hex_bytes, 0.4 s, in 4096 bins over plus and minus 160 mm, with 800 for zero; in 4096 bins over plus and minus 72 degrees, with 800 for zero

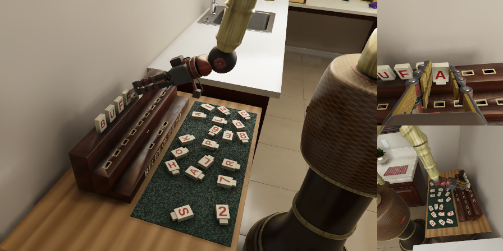R -125 450 818, -86 46 21, 28 7 96, 33. Camera 645, 3 60 80, 100 -5 0

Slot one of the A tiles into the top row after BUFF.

81D87C8CF7D88797C1D2C
